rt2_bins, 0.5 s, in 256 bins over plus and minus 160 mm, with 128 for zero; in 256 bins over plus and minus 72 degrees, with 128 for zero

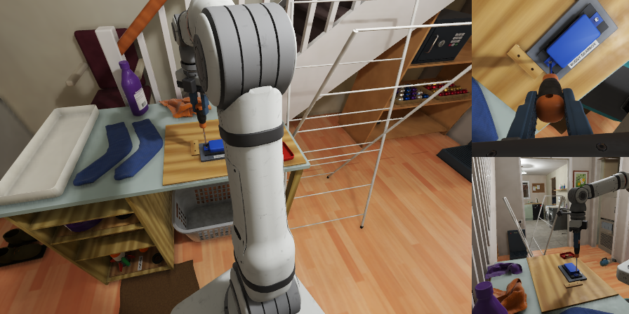R 552 -114 201, -1 -1 -100, -86 -51 1, 27. Camera -7 107 567, 60 -38 -70, -53 -85 0

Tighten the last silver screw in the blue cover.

0 129 128 122 129 129 179 214
